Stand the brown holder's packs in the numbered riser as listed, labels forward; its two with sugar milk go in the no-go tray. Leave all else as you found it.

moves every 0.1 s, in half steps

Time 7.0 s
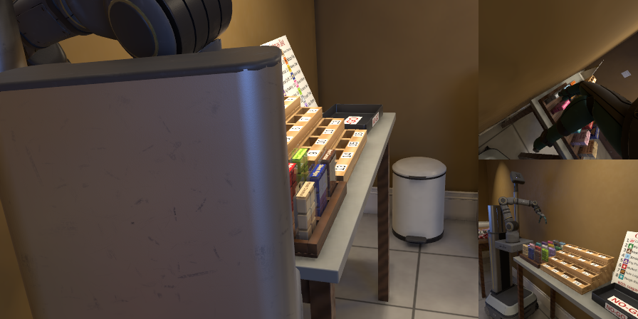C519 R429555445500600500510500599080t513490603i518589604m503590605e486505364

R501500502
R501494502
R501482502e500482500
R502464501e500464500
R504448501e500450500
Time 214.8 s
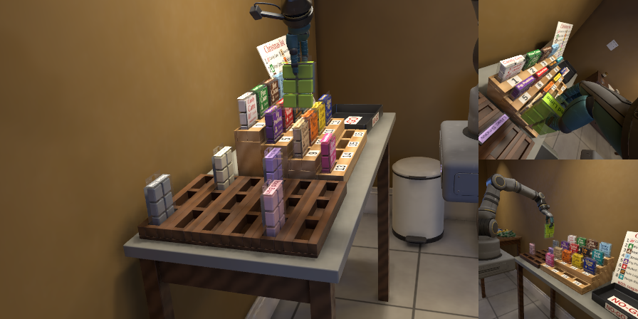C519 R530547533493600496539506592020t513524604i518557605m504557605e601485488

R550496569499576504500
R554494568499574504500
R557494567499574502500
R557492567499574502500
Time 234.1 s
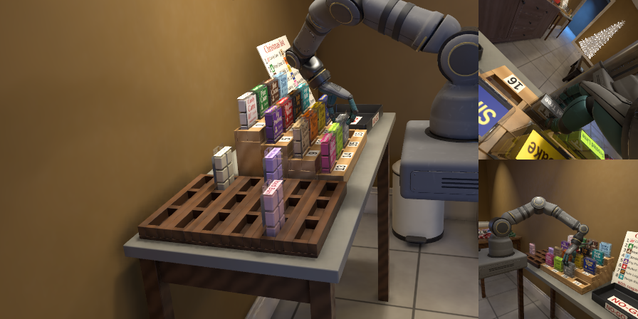C519 R564595591500600500592500462028t512520605i518560605m503561605e561513532

R499426502501490498500t501496500i500502500
R496408499500478500500
R486408484498464499500
R472420466498454499500
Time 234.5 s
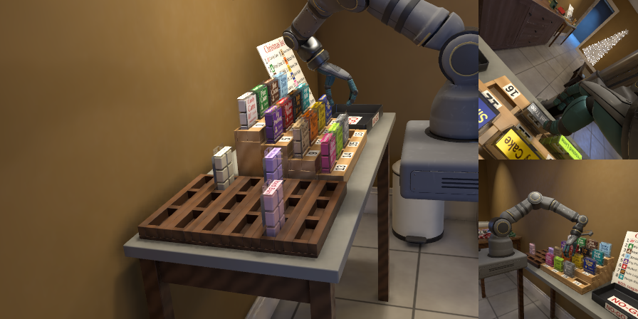C519 R563580590500600500596500473033t513516605i518562605m503562605e564505526

R458440447500446500500
R445458434500444500500
R441474426500442500500
R438486423499440498500
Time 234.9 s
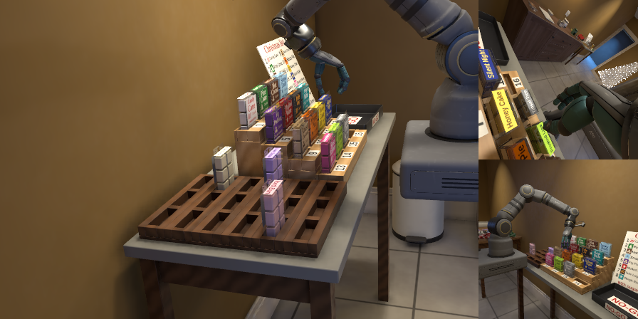C519 R555571579500600500600500507033t513516605i518562605m503562605e568495513

R438492423498438499500
R439496426498438499500
R441498426500438500500
R439502426500438500500
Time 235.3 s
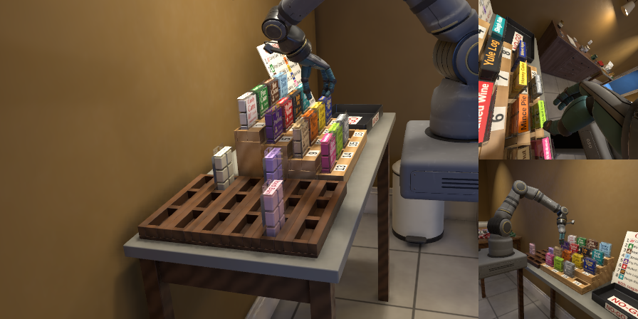C519 R544570565500600500589500545033t513516605i518562605m503562605e574490503

R440502424500436500500
R439502426498436499500
R441504426498438499500
R441504426498438499500
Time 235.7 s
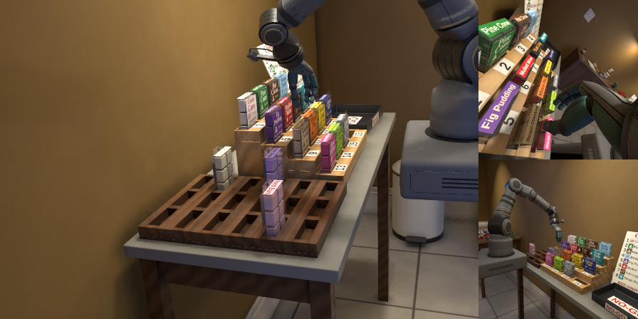C519 R533571551501600500564499577033t513516605i518562605m503562605e579487498

R441504426500438500500
R441504426499436502500
R441506426499436502500
R441506426498436501500
